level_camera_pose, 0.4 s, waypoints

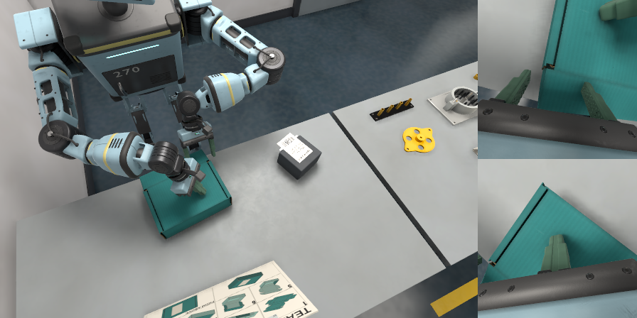R -121 816 346, 41 91 -9, -20 -1 -98, 0. L -134 830 485, 14 87 -48, -87 -12 -48, 84. Base. Camera 906, 0 87 50, 100 0 0
R470704337541591491480499402000 L467707371514587452413488452084 B500500500

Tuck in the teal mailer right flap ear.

R470706336540591491480499402000 L466715374516586451412490453085
